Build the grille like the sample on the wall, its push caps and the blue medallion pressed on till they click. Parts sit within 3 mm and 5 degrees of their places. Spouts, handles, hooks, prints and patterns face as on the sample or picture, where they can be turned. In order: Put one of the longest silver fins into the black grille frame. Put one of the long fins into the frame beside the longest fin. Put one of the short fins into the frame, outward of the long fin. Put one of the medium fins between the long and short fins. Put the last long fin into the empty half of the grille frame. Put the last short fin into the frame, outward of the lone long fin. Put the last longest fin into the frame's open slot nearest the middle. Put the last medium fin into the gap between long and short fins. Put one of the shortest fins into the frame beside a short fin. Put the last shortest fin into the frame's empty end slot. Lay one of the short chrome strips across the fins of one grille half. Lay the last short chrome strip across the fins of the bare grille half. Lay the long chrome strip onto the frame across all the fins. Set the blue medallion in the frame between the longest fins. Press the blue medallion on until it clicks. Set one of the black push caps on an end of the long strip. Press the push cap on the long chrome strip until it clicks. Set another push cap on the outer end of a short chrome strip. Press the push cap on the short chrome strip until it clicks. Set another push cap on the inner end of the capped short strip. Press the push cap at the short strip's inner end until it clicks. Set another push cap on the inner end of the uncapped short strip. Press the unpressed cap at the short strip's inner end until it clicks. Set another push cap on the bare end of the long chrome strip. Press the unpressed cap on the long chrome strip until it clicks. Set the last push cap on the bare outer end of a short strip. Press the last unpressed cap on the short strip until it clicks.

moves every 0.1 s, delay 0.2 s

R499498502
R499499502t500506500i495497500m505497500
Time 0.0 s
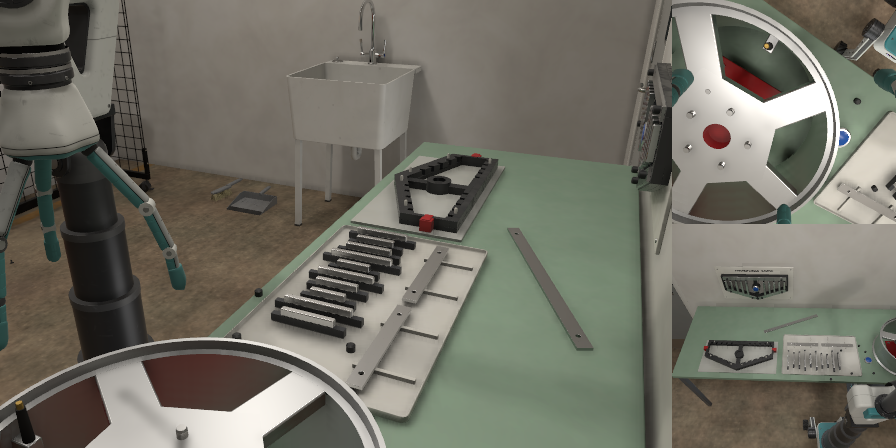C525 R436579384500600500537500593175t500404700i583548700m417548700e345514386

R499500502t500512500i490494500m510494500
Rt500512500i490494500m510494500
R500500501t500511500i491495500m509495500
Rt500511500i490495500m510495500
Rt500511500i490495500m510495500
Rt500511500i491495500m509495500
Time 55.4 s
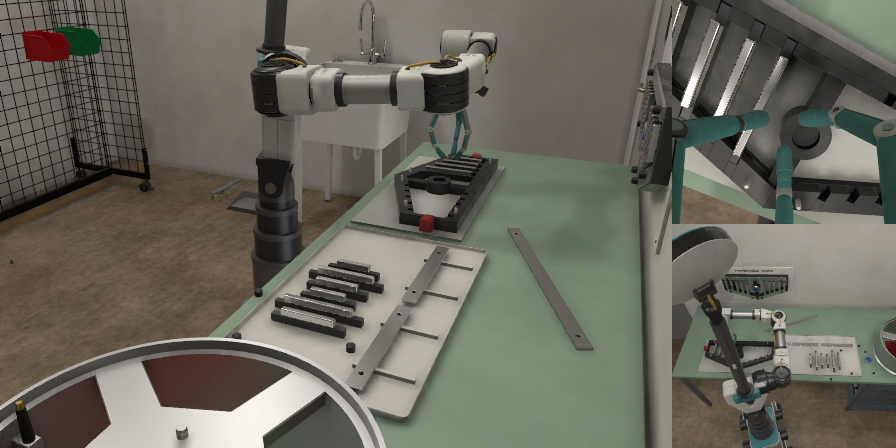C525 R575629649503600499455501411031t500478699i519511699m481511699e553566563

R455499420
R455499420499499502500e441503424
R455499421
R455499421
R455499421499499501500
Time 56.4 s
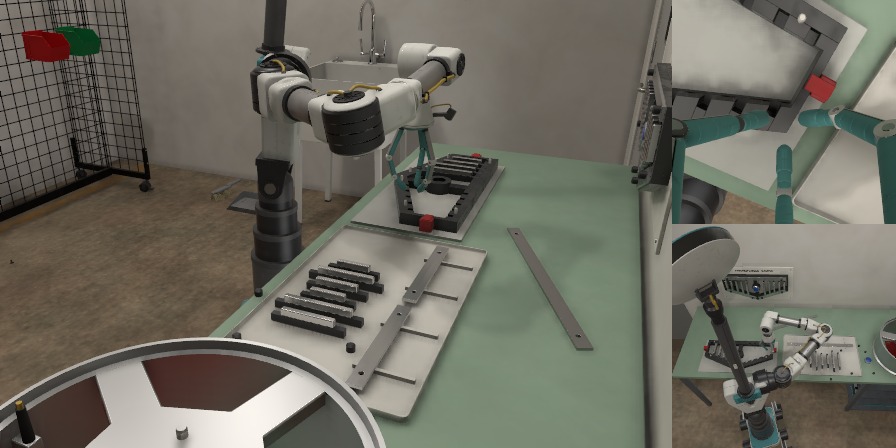C525 R542629586502600500457501410031t500478699i519511699m481511699e499571510

R455499421499499501500
R455498420
R455498420499499501500e388502507
R455498420e396503516
R455499421e405506522
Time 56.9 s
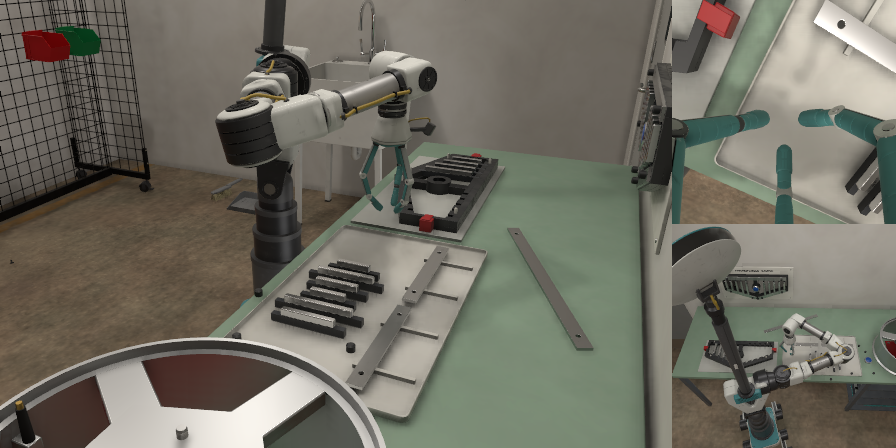C525 R526629555501600500458501409031t500478699i519511699m481511699e454571504

R455503422e416504527
R457508424499499501500e428504527
R462517434e444503525
R470524447e459502520
R480527466e473501514
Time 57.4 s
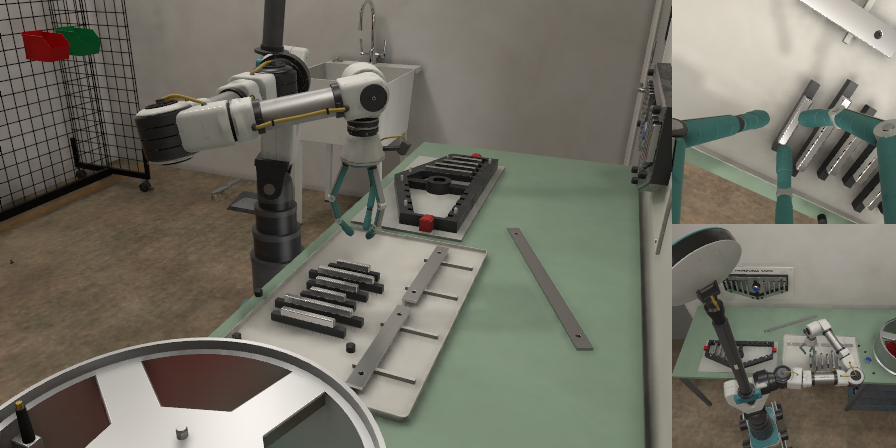C525 R510632525501600500459501409031t500478699i519511699m481511699e423573512

R489525481e485501508
R495517493
hold
hold
R499500501
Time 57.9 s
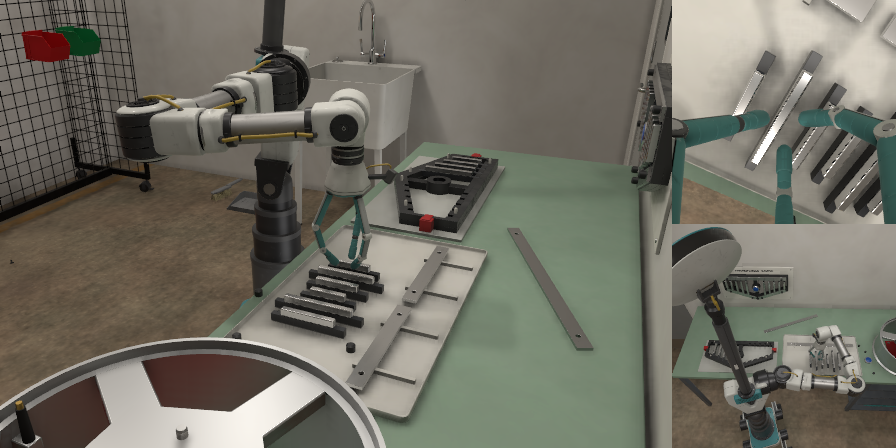C525 R505640515500600500459500409031t500478699i519511699m481511699e416573516

hold
hold
R499504501
R499510500500499500500
R499516500
R499518500
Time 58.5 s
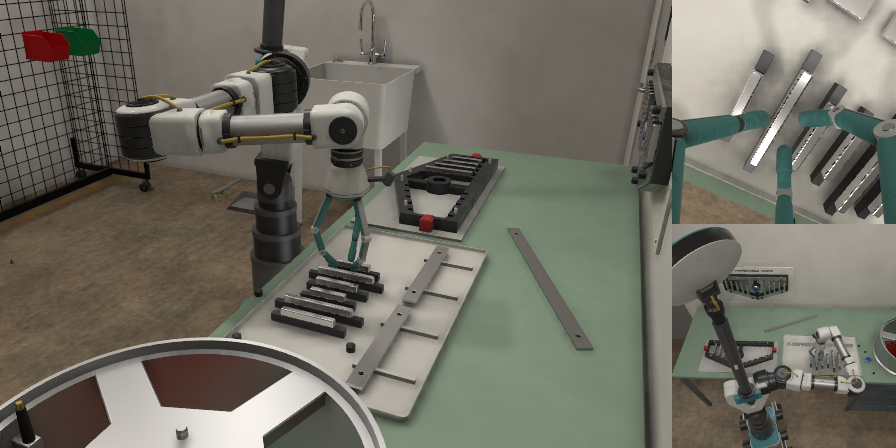C525 R505642515500600500459500409031t500478699i519511699m481511699e416573516

R499516501
R499512501t500502500i498499500m502499500
R500507501t500508500i494496500m507496500
Rt500504499i495497499m505497499
Rt500519493i476486490m524486490
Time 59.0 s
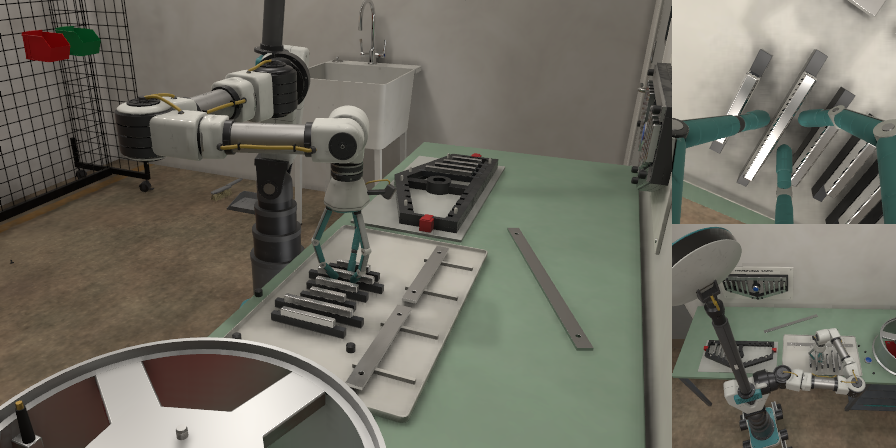C525 R505648515500600500460500408026t500481699i517510699m483510699e416573516

Rt500503500i498499500m502499500
Rt500496501i500499502m495502502
Rt500510497i491492497m509492497
Rt500529487i466479480m535478479
Rt500545476i450470462m553469462
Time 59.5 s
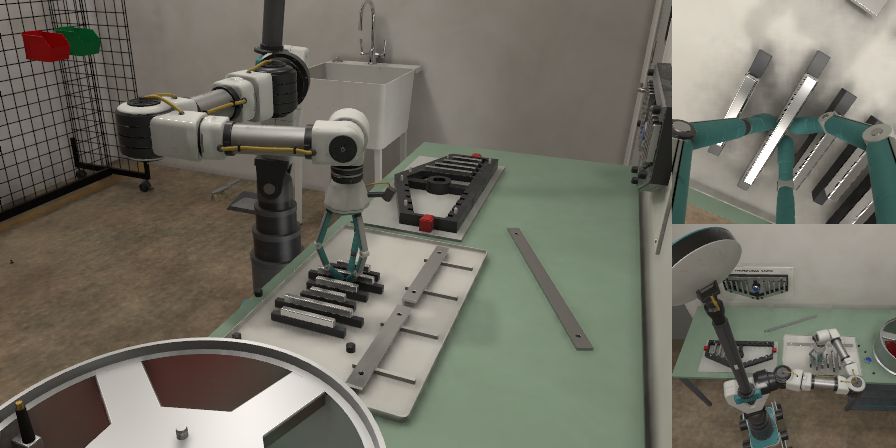C525 R505648515500600500460500408013t500484698i508506698m490507698e416573516

Rt500544476i456471466m544471467
R499497502t500543478i454470465m546470465
R499488502m547469465
R500476503i454469464m547469464e500503500
R505459511e507502496
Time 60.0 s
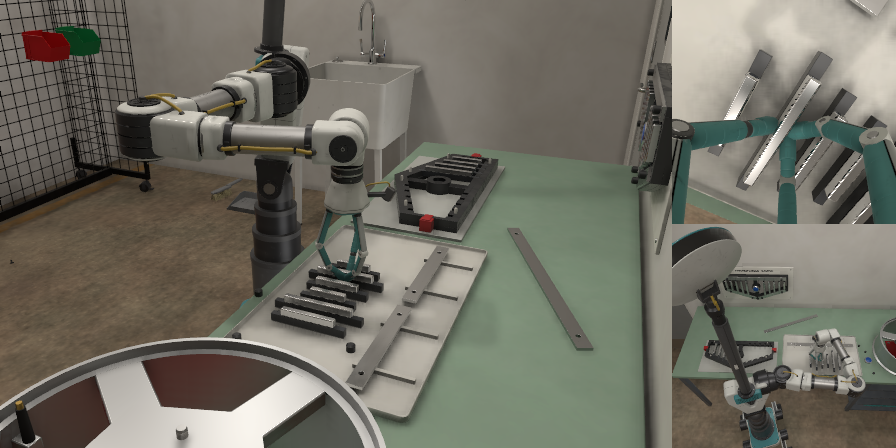C525 R505648515500600500460500408005t500488696i503506696m497506696e416573516

R512447522e517501491
R523450543e533499483
R534462561e550499476
R542478576
R546489582501500500500
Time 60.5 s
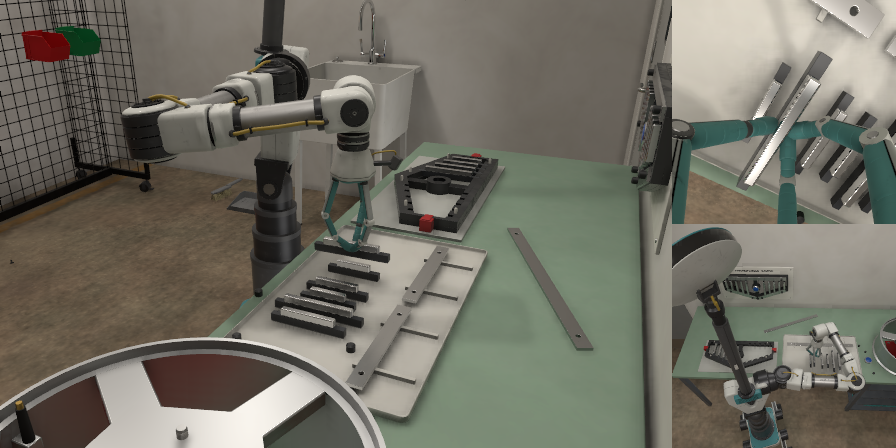C525 R511632525500600500460500408005t500488696i503506696m497506696e424573512

R547496585
R547498586
R547499586
R547498587
R547498587501500500500
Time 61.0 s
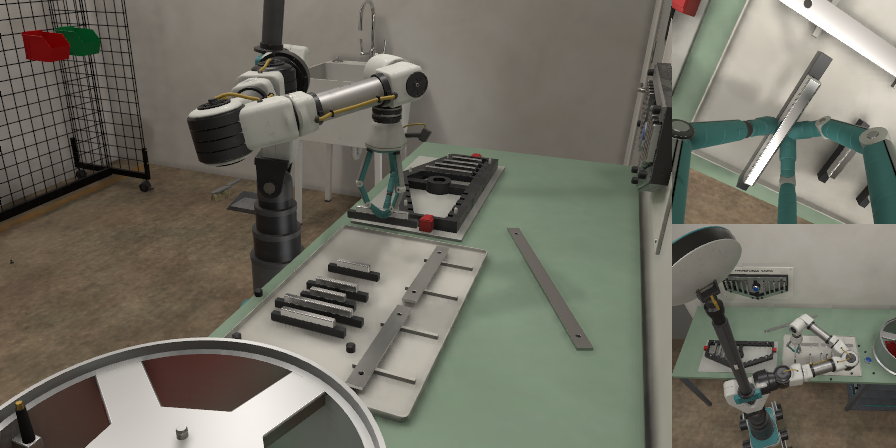C525 R527630553500600500460500408005t500488696i503506696m497506696e451571504

R546499587
R547499587e609497533
R547499587
R547500586
R545502584
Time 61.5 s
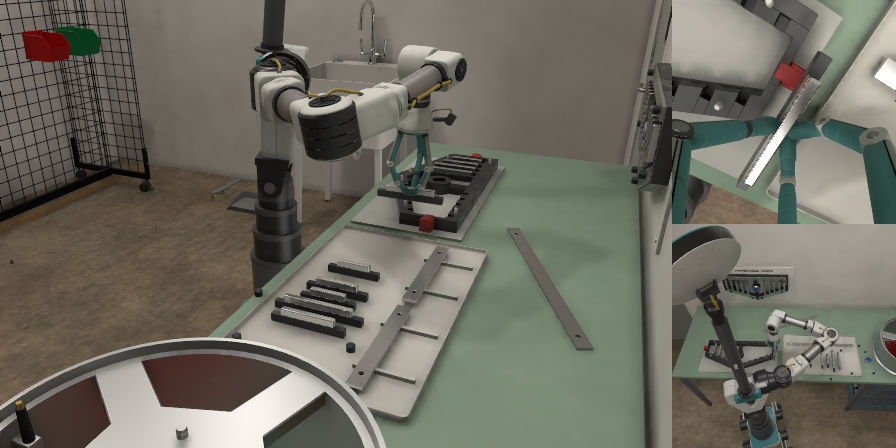C525 R547630589499600500460500408005t500488696i503506696m497506696e505570513

R540508576
R534515565501500499500
R523520544
R512522525e516509516
R504517510
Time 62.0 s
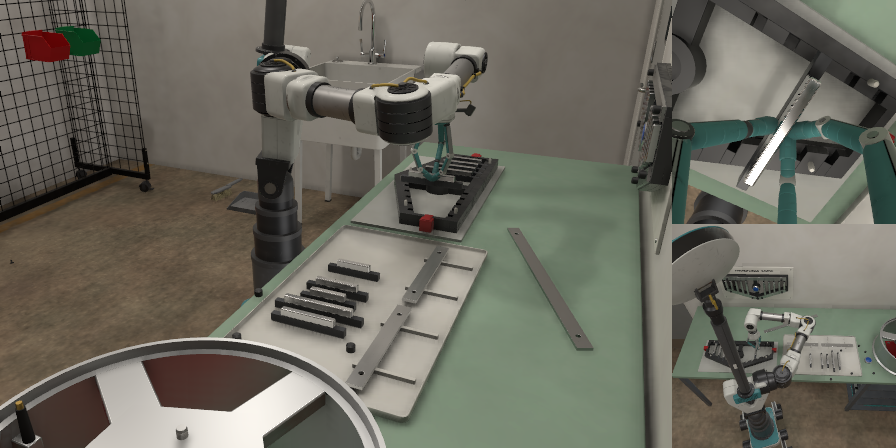C525 R561632615499600500460500408005t500488696i503506696m497506696e531570531

hold
hold
hold
hold
hold
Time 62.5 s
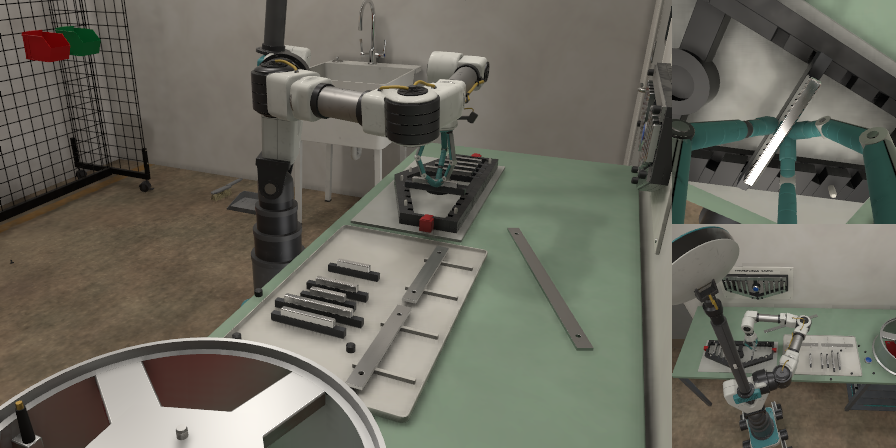C525 R564638619500600501460501408005t500488696i503506696m497506696e535572535

R499501503498499501500
R499503504496498501500
R500505504
R500505503
R499506502
R499507501
R499509501
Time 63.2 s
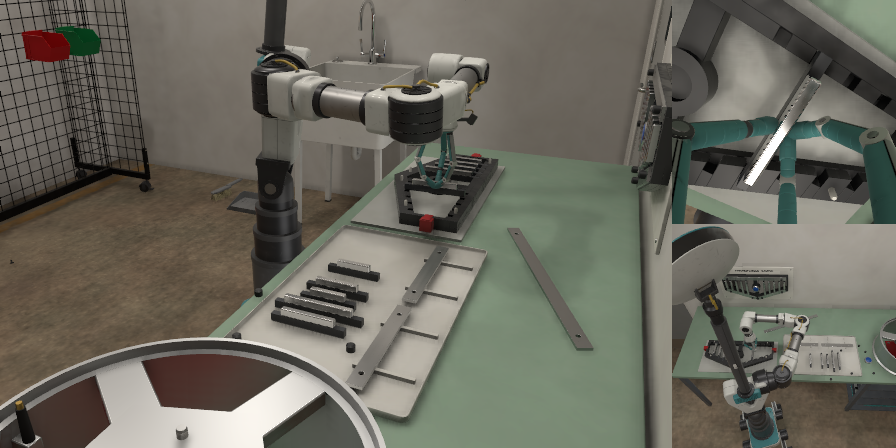C525 R564640620499600498461498408005t500488696i503506696m497506696e537573537

R499510501
R499509501
R499508501t500532486i464475476m537475476
R499505501t500511496i487491494m514491494
Rt500499500i500500501m500500501
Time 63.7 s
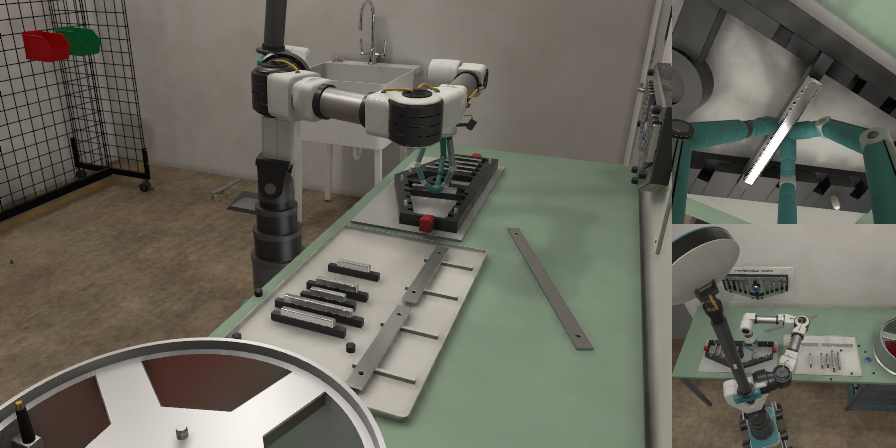C525 R564643620499600498461497408005t500488696i503506696m497506696e537574537

Rt500499500i501501500m499501500
Rt500499499i501501499m499501499
Rt500499500i501500499m499500499
Rt500498500i502501500m498501500
Rt500497500
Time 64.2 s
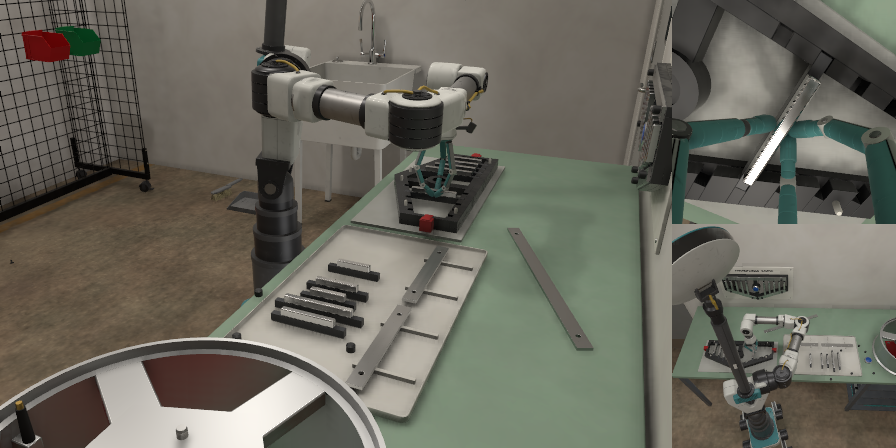C525 R564645620499600498461498408010t500485697i505508697m494508697e537575537

Rt500498500
Rt500498501i507502501m494502501
R499497501t500498502i509502502m492502502
R499489501t500499502
R498479499t500498501i506501501m494501501
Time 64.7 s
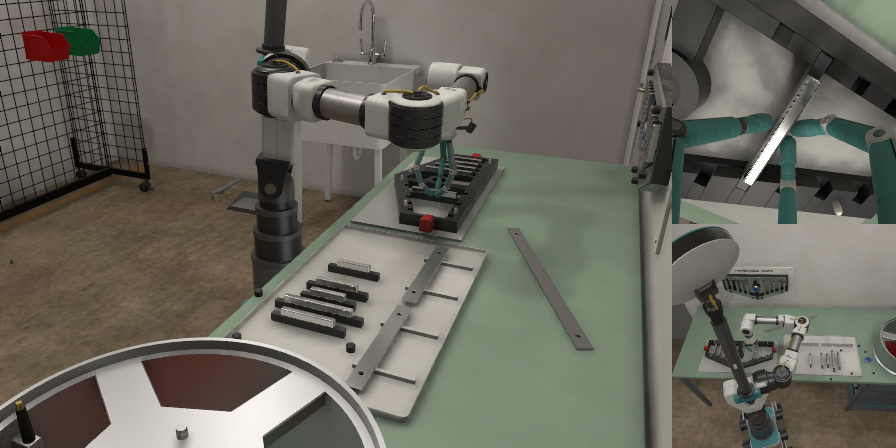C525 R564645620499600498461498408018t500482697i510510697m490510697e537575537

R491465488t500498501i504500501m496500501
R482457473m496500501
R471461453t500498501
R462472437i501500500
R456485426500501500500e420497440
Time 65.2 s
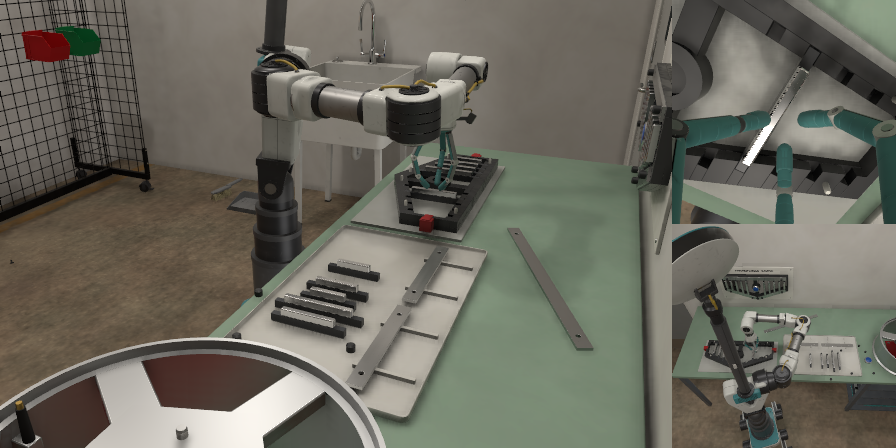C525 R561635615499600498461498408030t500479699i518511699m482511699e532570531

R454492422e407499440
R452496421
R452498421
R452499421500500501500
R452499421
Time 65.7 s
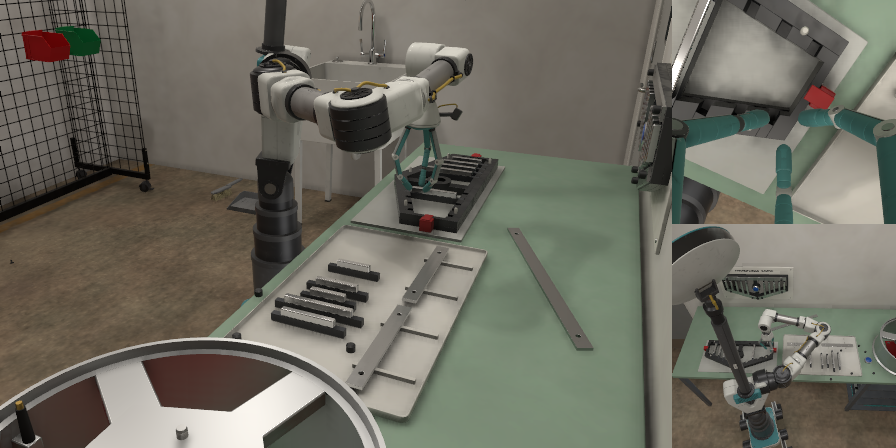C525 R545629586500600499461499408031t500478700i519511699m481511700e498570510

R451499421
R452498421500501500500
R451499421e387503509
R452499421e395504517
R452499420e403507523
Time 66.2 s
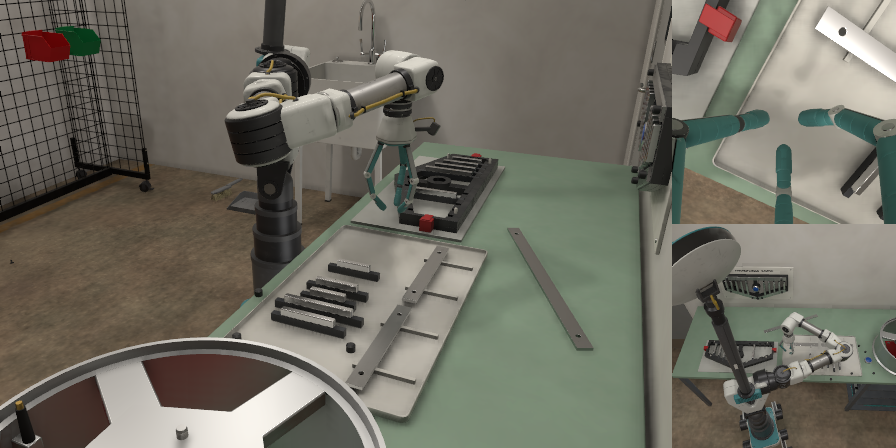C525 R528629555500600500460500408031t500478700i519511699m481511700e453571504

R452499420e416507527
R452502421500500500500e427507529
R453507424
R459516434
R467525447
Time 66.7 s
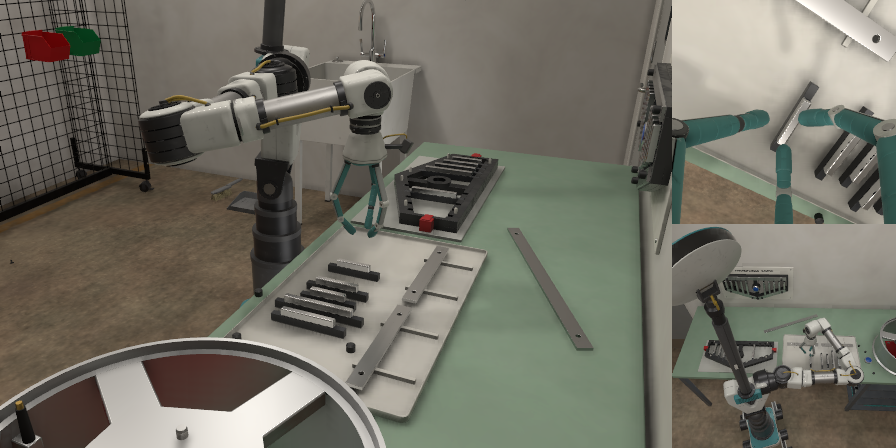C525 R510630524500600500460500408031t500478700i519511699m481511700e421574513

R478527465499500500500
R487525481e488503508
R494517492
hold
hold
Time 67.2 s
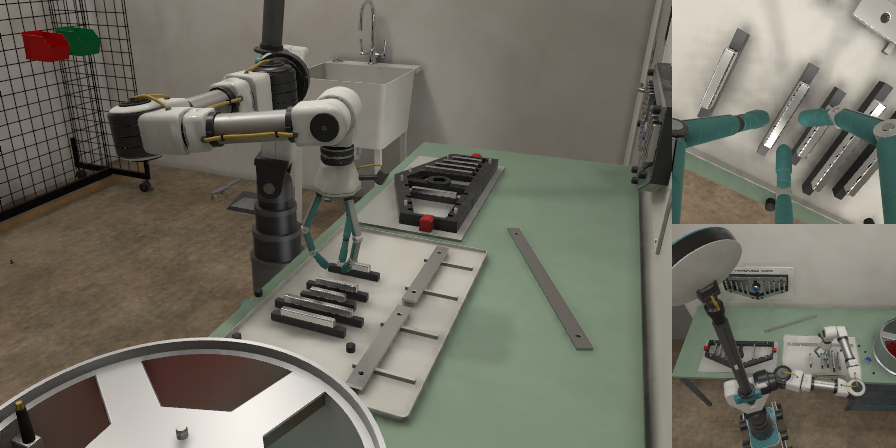C525 R500639507500600501460500408031t500478700i519511699m481511700e411574518

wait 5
R500498502
hold
hold
hold
R500504501
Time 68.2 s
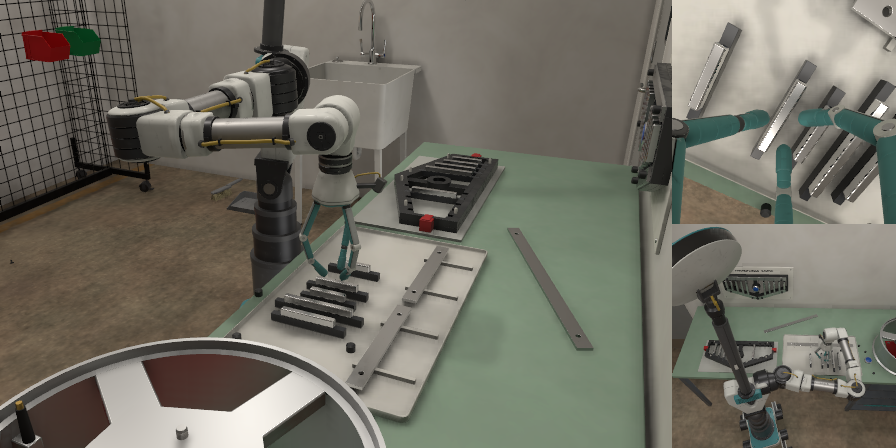C525 R500641506500600500460500408031t500478700i519511699m481511700e411574518

R499510500
R499516500
R499518500
R499516501
R500512501t500503500i498499500m503499500
R500508501t500505500i493496500m504498500
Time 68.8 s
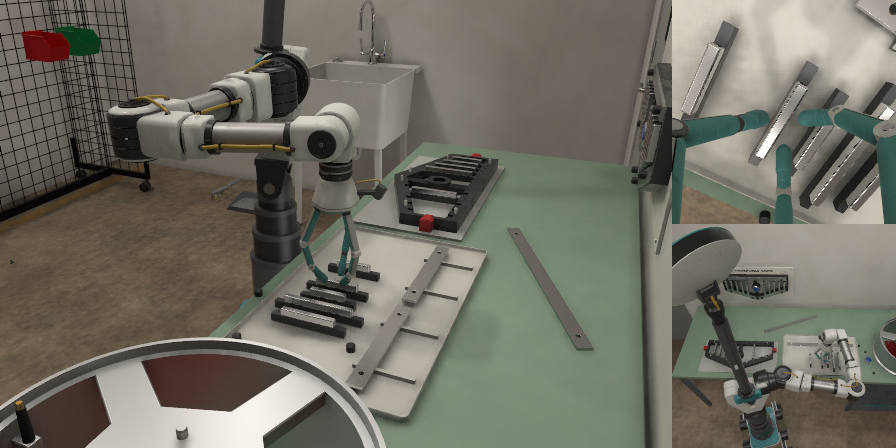C525 R500645506500600500460500408031t500478700i519511699m481511700e411574518

Rt500505500i492495500m504498500
Rt500505500i496498500m504497500
R499499501t500505500i497498500m504497500
Rt500501500i499500500m501500500
Rt500517493i478487490m521488490
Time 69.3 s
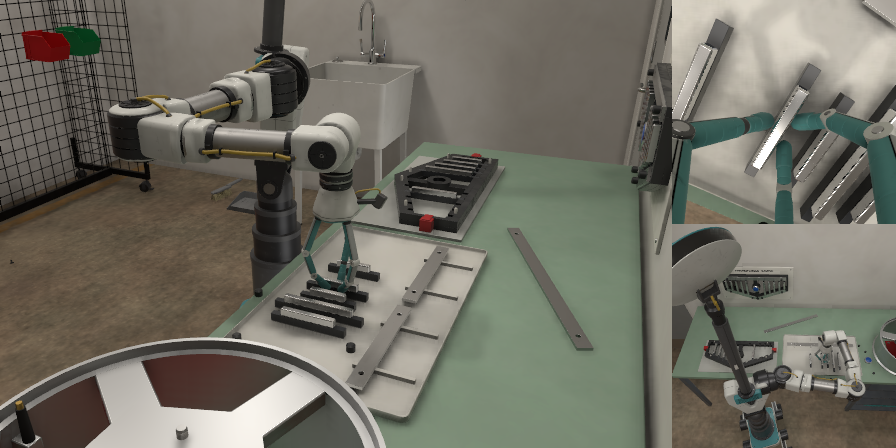C525 R500648506500600500460500408018t500484700i512507699m486508700e411574518

Rt500533484i460476476m539477477
R499497502t500538481i458474473m541474474
R499489502t500535483i468474479m532476480e501503500
R500478503t500533485i465474477m535476478e500503500
R504461508e505501497
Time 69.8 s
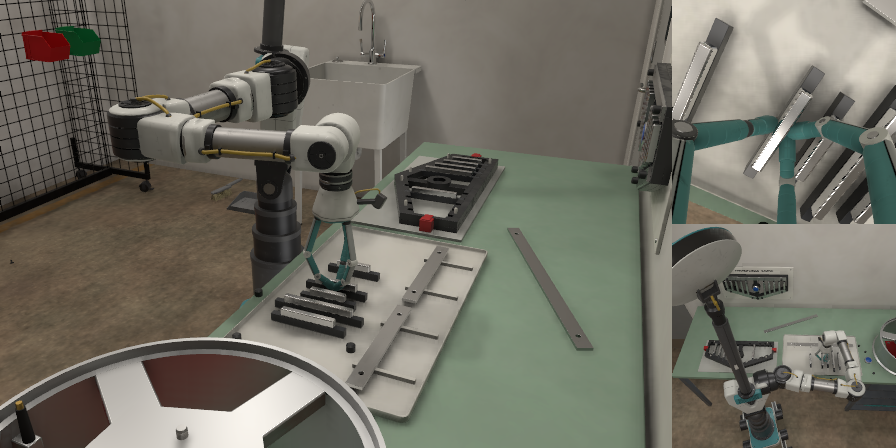C525 R500648506500600500460500408005t500488697i502507696m495507696e411574519

R510449517e513500492
R522450536
R533461554t500532485i466475477
R542476568i467475478m534477479
R547487575t500532486e560496472
